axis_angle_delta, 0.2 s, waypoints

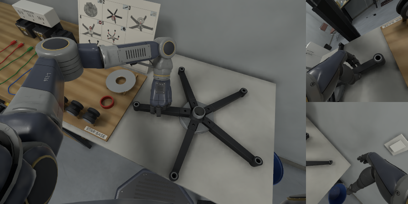R 463 -428 314, 0 0 -100, 100 0 0, 96, tips 15 -12 123, 21 106 124, 4 106 125, -13 107 122, -28 104 102. L 401 46 38, 0 0 -100, 100 8 0, 18, tips 11 -29 124, 23 -61 125, 3 -63 125, -10 -43 56, -22 -42 51. Base. Head 9 58. Camera 102 9 572, 52 8 -85, 16 -99 0

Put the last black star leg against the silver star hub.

right position: 0.0 0.0 0.0; rotation: -0.98 -0.17 0.09 0.1
left position: 0.0 0.0 -0.8; rotation: 0.44 -0.16 -0.89 0.5; gripper: 0.4; thumb: 0.7 -3.8 -1.7; index: -0.3 1.9 -0.7; middle: 0.2 2.1 -1.1; ring: 0.0 0.1 0.1; little: 0.1 0.1 0.1
base: 0.0 0.0 0.1
